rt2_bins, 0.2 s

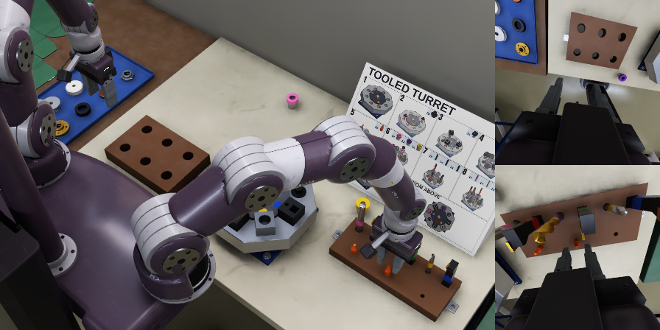R 463 -397 81, -1 0 -100, 0 -100 0, 28. L 329 328 258, 0 -1 -100, 0 -100 1, 55. Base. Camera -291 -690 1362, 47 43 -77, 64 -77 -4

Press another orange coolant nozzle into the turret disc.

0 129 129 114 128 128 128 179 128 128 128 128 128 128 106 128 128 128
